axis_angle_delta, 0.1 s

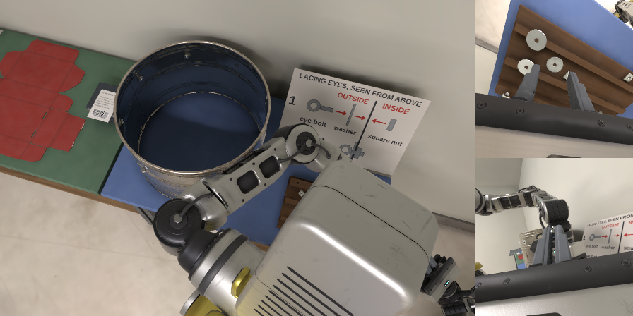R 400 -202 216, 10 86 50, 99 -12 0, 6. L 418 -73 67, 0 0 -100, -62 79 0, 42. Base. Camera -7 46 1117, 32 25 -91, 64 -77 1

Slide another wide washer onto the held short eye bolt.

right position: 0.0 0.0 0.0; gripper: 0.0
left position: -0.1 0.1 -1.4
base: 0.0 0.0 0.0
